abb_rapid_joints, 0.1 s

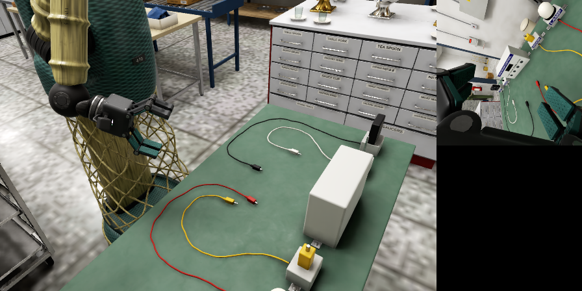R joints 147 -3 -32 137 -60 76 -66, 643 -317 1159, 81 44 -39, -34 -19 -92, 112. Torso joints 710. Camera 1130 -725 1583, -50 62 -60, 81 59 -6
MoveAbsJ [146.9,-3.3,-32.3,137.3,-60.4,75.6,-66.3], vmax, fine, tool0;
g_MoveTo 111.9;
Set_torso [709.6];

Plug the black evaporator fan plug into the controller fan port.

MoveAbsJ [144.8,-1.4,-27.5,137.0,-55.7,75.6,-54.3], vmax, fine, tool0;
g_MoveTo 112.0;
